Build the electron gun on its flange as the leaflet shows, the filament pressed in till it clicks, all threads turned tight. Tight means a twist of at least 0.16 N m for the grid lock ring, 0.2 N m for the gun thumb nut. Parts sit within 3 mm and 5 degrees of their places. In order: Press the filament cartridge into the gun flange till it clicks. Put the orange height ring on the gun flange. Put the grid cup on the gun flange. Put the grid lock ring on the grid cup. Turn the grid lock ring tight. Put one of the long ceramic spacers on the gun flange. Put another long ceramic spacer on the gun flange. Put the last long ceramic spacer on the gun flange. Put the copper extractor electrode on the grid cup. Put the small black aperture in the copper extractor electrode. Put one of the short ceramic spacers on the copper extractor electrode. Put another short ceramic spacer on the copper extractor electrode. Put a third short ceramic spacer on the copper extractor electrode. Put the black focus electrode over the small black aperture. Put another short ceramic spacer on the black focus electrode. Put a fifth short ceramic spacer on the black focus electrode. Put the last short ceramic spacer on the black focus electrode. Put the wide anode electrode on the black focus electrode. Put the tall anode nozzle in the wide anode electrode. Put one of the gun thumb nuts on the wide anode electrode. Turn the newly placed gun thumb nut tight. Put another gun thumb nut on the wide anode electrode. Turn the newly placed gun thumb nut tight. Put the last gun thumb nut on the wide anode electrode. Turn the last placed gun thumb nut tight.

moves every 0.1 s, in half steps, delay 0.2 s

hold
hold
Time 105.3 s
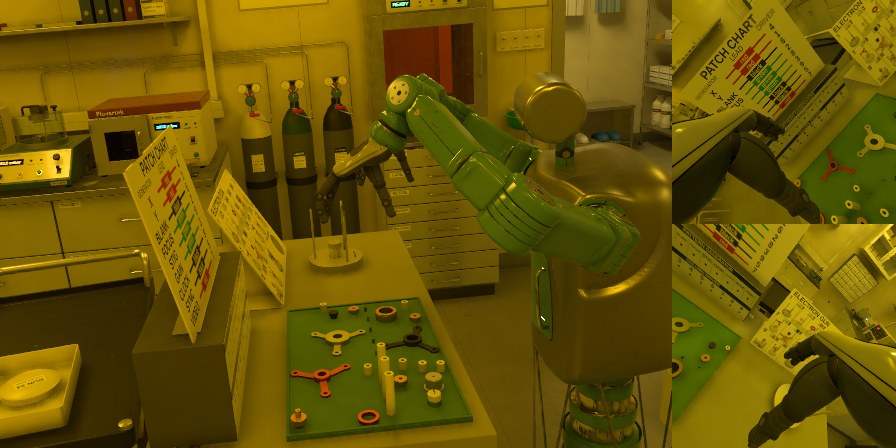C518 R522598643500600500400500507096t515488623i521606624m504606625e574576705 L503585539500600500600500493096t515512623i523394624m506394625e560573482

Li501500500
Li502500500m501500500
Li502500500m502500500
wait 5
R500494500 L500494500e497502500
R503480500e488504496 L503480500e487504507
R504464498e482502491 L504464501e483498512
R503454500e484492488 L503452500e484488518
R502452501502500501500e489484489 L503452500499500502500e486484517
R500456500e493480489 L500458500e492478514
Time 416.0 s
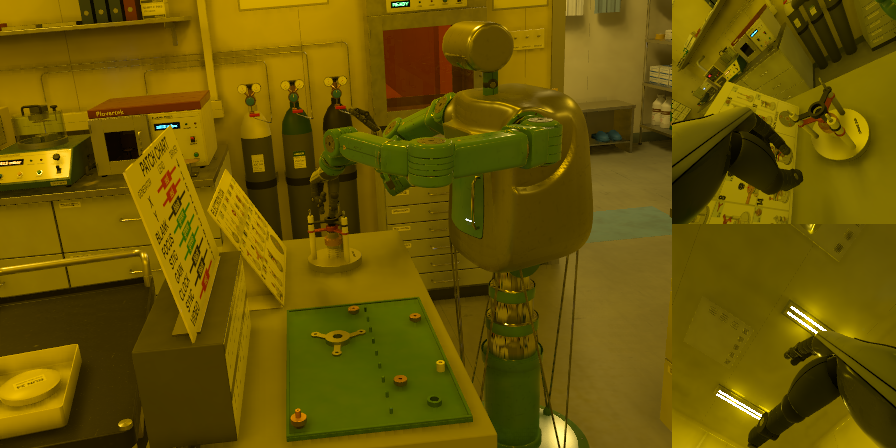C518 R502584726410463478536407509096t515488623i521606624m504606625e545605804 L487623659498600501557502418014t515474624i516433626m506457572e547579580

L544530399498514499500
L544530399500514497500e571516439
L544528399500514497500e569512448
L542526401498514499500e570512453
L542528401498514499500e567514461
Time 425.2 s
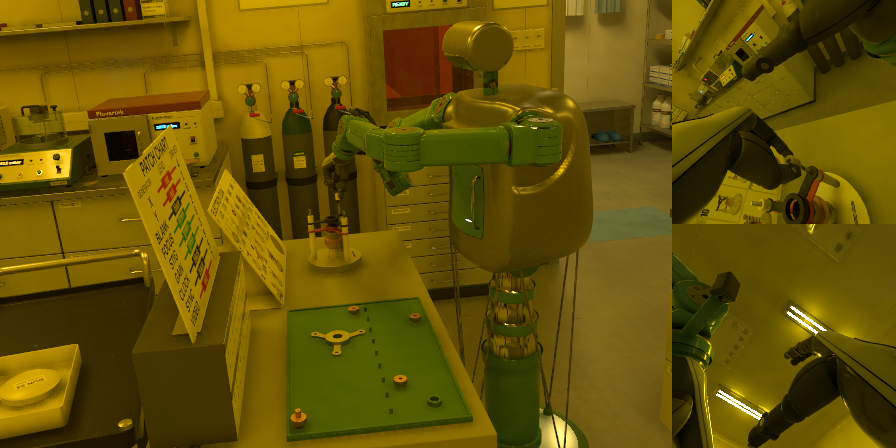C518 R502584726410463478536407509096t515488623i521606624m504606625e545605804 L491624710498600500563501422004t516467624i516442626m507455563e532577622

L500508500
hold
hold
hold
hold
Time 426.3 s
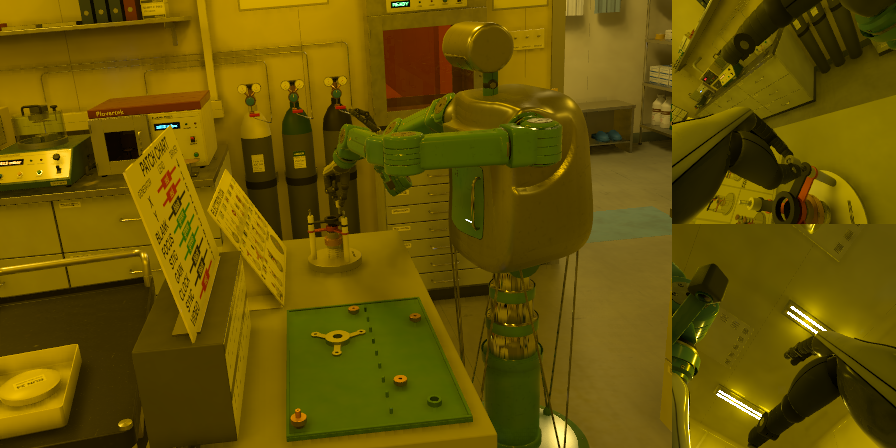C518 R502584726410463478536407509096t515488623i521606624m504606625e545605804 L491631710497600501563502422004t516467624i516443626m507455563e532580622

hold
hold
hold
Lt501494498i500506498
Lt499500500i500501500
Lt500501500i500499500
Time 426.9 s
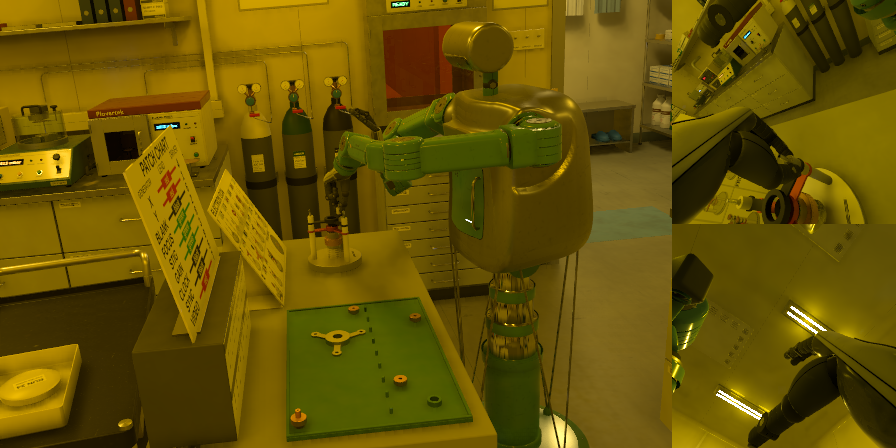C518 R502584726410463478536407509096t515488623i521606624m504606625e545605804 L491634710497600501563502422004t516467624i516442626m507455563e532582622

L500498500t500501500i500498500
L500482500t500502500i500498500
L500460497t501503500i500497500
L500432487t500508500i499491500m500502503
L499418469t500512500i499486500m500501504
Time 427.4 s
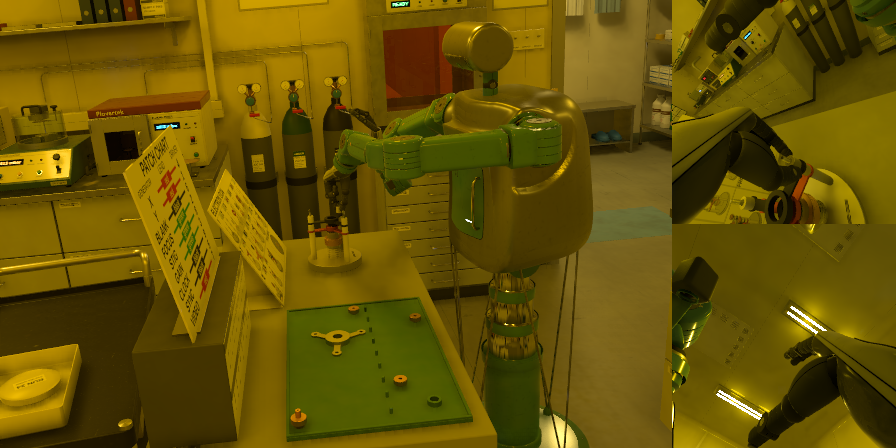C518 R502584726410463478536407509096t515488623i521606624m504606625e545605804 L491628709497600501563502422010t516471625i516439626m507455563e532580622

L500444436t499515500i499483500m500501507e507468442
L497484406498502499500t500517499i500483499e514490414
L496514392i500488499m500500506e520512404
L497530391t500506500m500500504e525520407
L497536394e531522412
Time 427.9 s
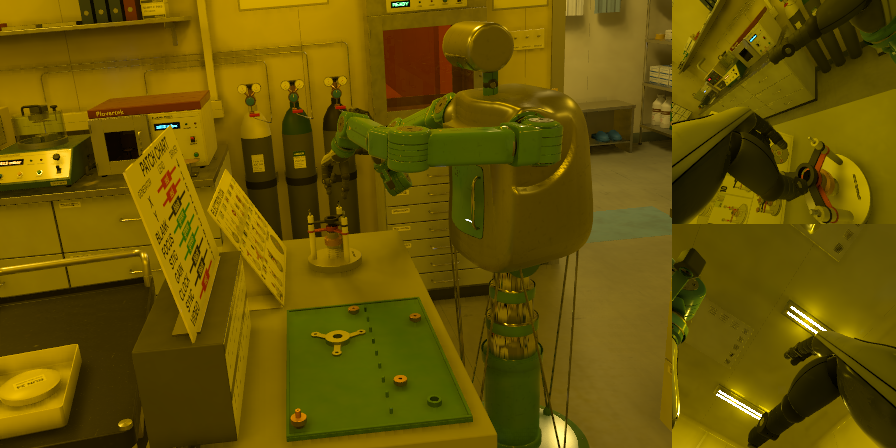C518 R502584726410463478536407509096t515488623i521606624m504606625e545605804 L491620691497600501562502422039t515491624i515417625m507456571e535575605

L497534394498502499500m500500502e537522414
L499534392e539524424
L496534392500502497500e545524426
L496534392e548520433
L497536394e549522437
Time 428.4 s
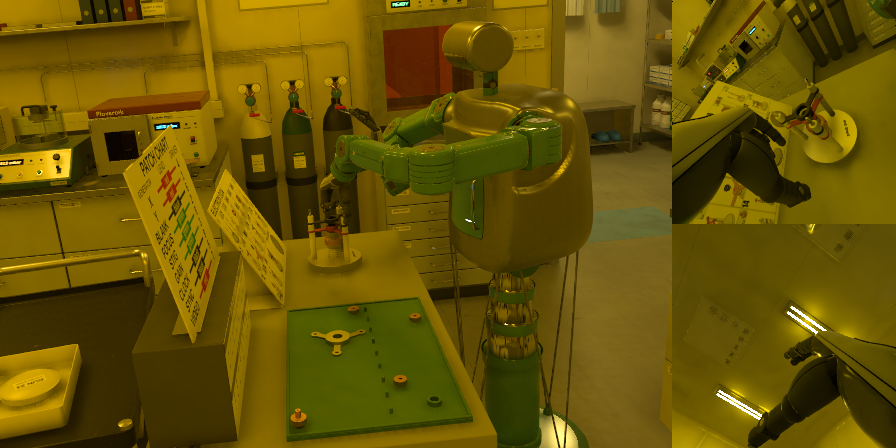C518 R502584726410463478536407509096t515488623i521606624m504606625e545604804 L490629662498600501561502421042t515492625i515414625m507456574e545581583

L497534394498502499500e549520444
L497534394e550520450
L497534394e547518456
L497534394e544516463
L496534392500502500500e542516469
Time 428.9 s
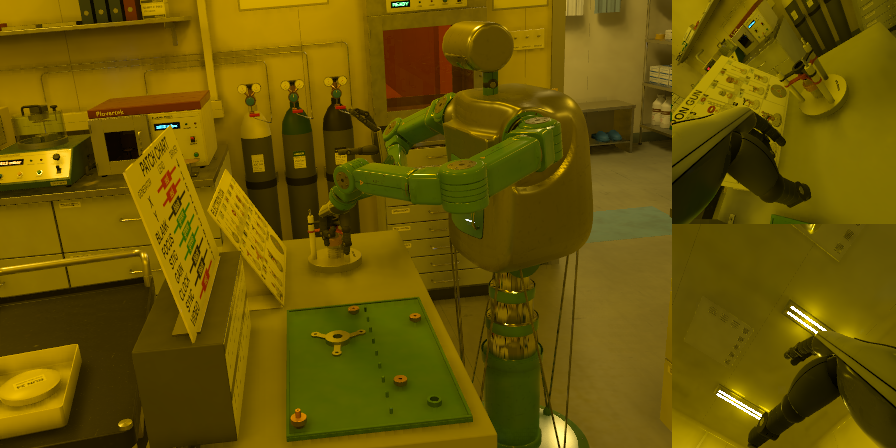C518 R502584726410463478536407509096t515488623i521606624m504606625e545605804 L490639631499600500560501420042t515492625i515414625m507456575e559587568

L496534392
L497534394498502499500
L497534394
L496534392498502499500
L497534394
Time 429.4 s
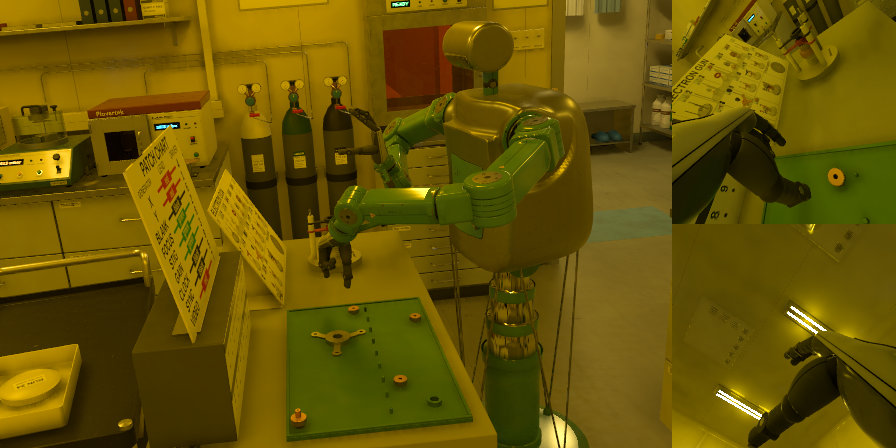C518 R502584726410463478536407509096t515488623i521606624m504606625e545605804 L489647605499600500559501419042t515492625i515414625m507456575e568592562

L498532399
L498528412e496508502
L497520436e492502504
L498514460498502499500
L499506482
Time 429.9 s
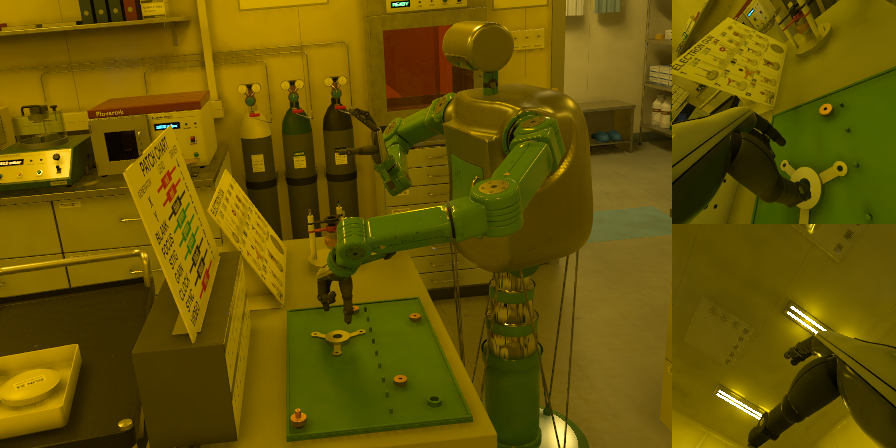C518 R502584726409463478535407509096t515488623i521606624m504606625e545605804 L488655581500600500558501419042t515492625i515414625m507456575e569595562

hold
L500500500
hold
L500502500
L500510500
L500522500
L499534502
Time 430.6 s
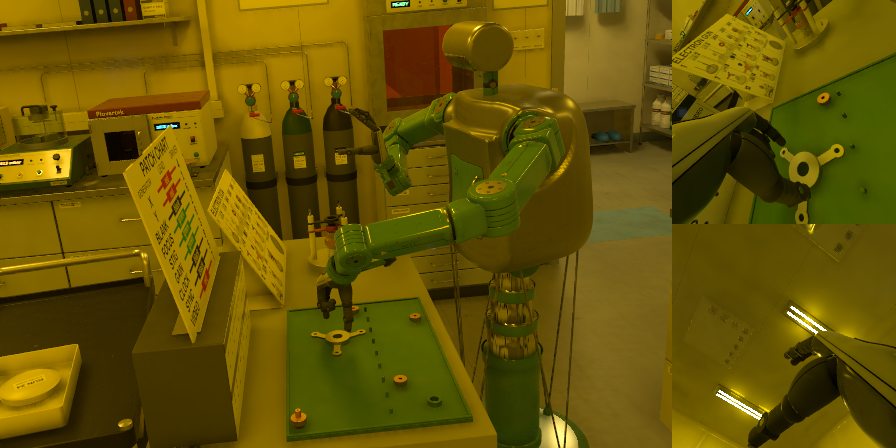C518 R502584726410463478536407509096t515488623i521606624m504606625e545605804 L488657578500600500558500418042t515492625i515414625m507456575e569596562

L498540499
L498534499
L500522500
hold
hold
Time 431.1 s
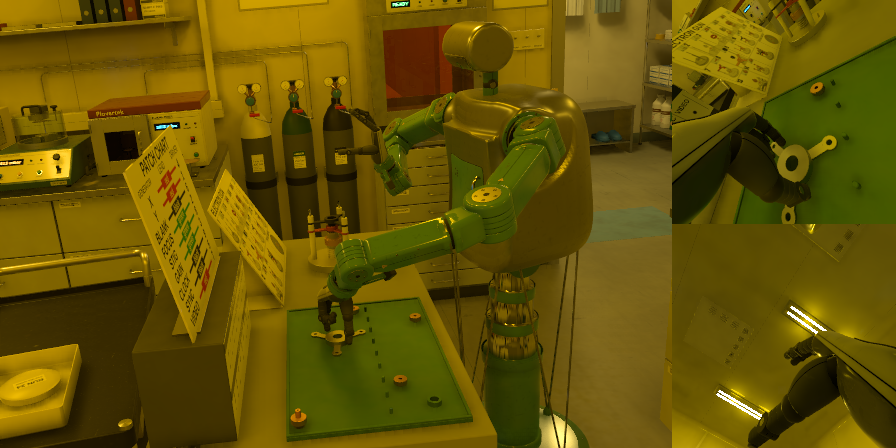C518 R502584726409463478536407509096t515488623i521606624m504606625e545605804 L488664578500600500558500418042t515492625i515414625m507456575e567600564

L500500500
hold
Lt500499500i500503500
Lt500496500i500506500
hold
Li500505500
Lt500497500i500505500
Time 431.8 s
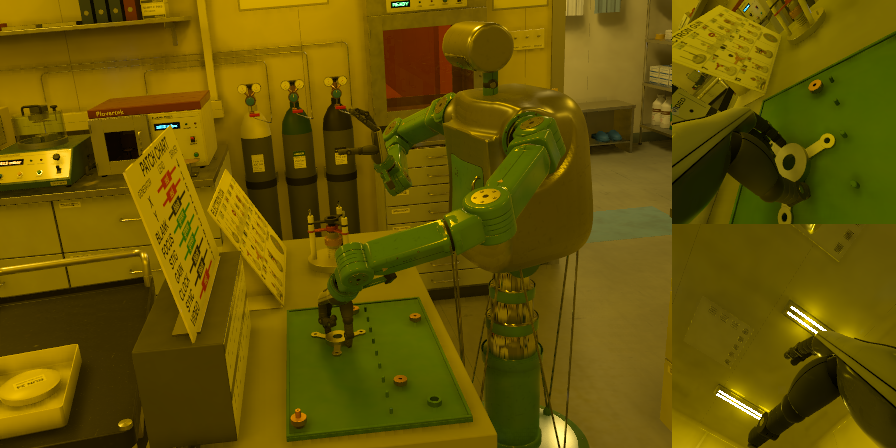C518 R502584726410463478536407509096t515488623i521606624m504606625e545605804 L488665578500600500558500418036t515489625i515420625m507456575e567600564

Lt500497500i500505500
Lt500497500i500505500
Lt500496500i500499500
Lt500496500i500499500
Li500505500
L500498500t501489498i502516497m500500497
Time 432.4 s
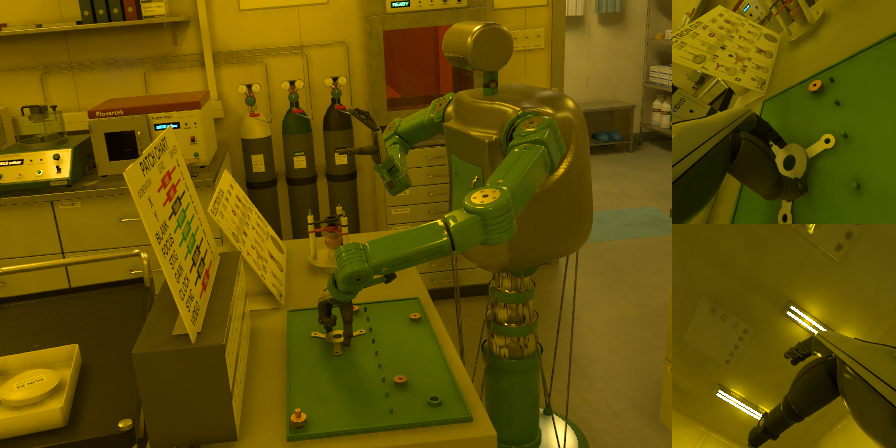C518 R502584726410463478536407509096t515488623i521606624m504606625e545605804 L488665578500600500558500418031t515485625i515422625m507456575e567600564

L500484503t501480496i502524495
L500468510500498500500t502477495i503524494m500500497
L499454540499494502500t502475495i503524494m500500497
L499448573500488500500m500500497e516470482
L498446590502484501500m500500497e508468486
L499450596502484501500m500500497e501470493
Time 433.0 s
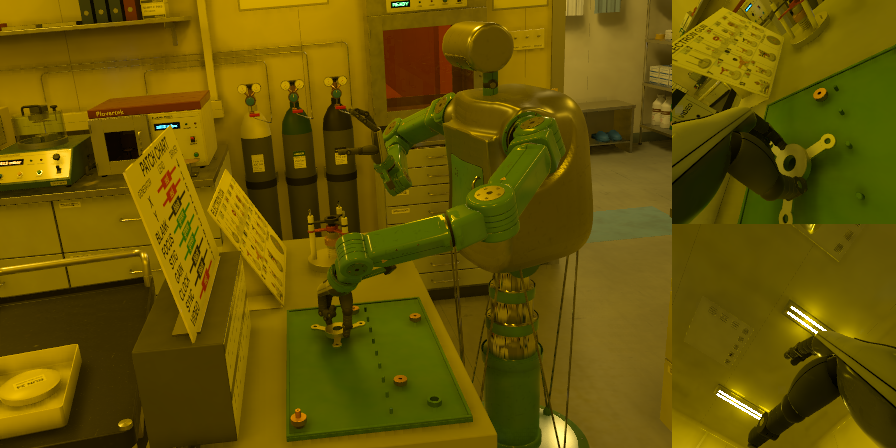C518 R502584726410463478536407509096t515488623i521606624m504606625e545605804 L488658584500600499560499420029t515484624i516426625m507456570e570596562

L499452598500484500500
L499452598500482500500m500500497
L497452597503482500500
L497452597503482500500m500500497
L499454598502484501500
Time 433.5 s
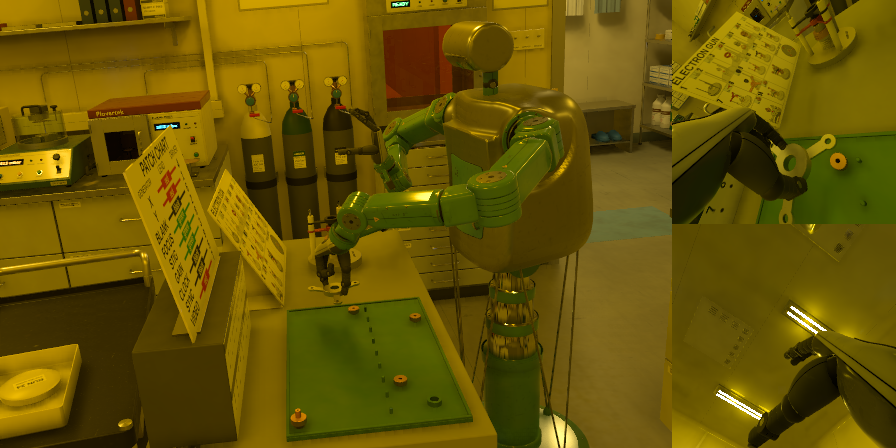C518 R502584726410463478536407509096t515488623i521606624m504606625e545605804 L487645609500600499572500431029t515485624i516426625m507456566e567588562

L499454598500484500500e456468529
L500452597501482498500m500499499
L499452596501482498500
L497454597500484500500
L499454598500484500500
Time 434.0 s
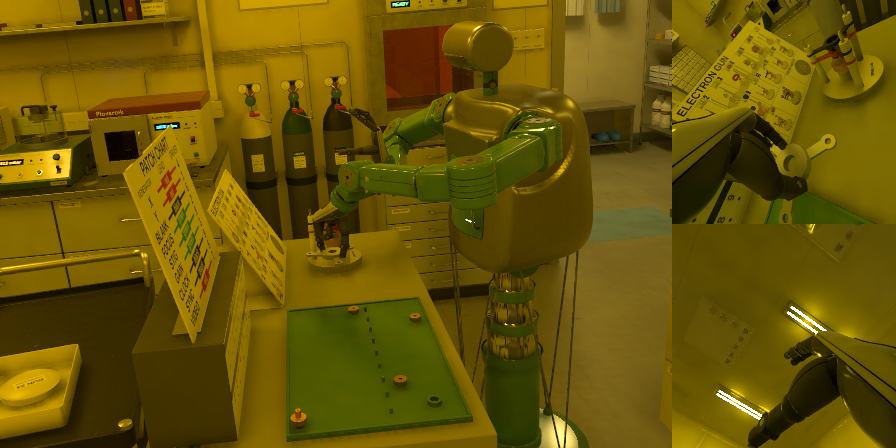C518 R502584726409463478536407509096t515488623i521606624m504606625e545605804 L487633635500600500582500443029t515485624i516426625m507456563e555581570

L500458600502482501500
L499464601502482501500e449470574
L498472603500484500500
L498480606500484500500
L500492607500482500500
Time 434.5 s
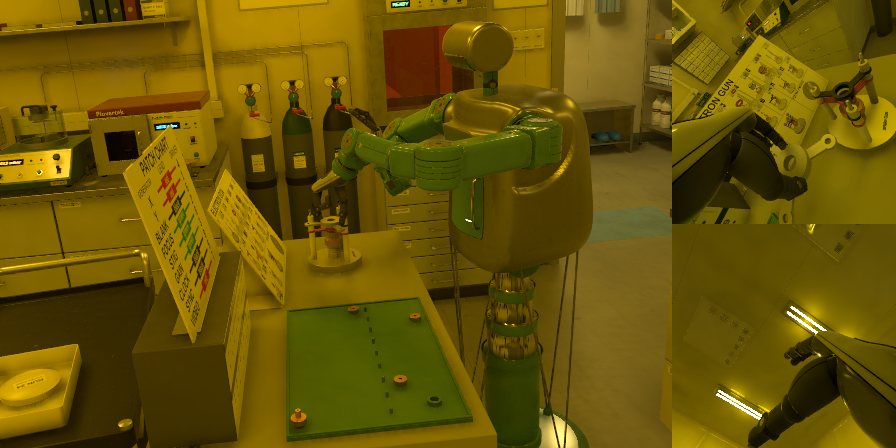C518 R502584726410463478536407509096t515488623i521606624m504606625e545605804 L486623662500600500590500456029t515485624i516426625m507455563e542575589

L498498606502482501500
L499502598502484501500
L499504586500488500500e482494590
L500504561499492502500
L500502538500494503500
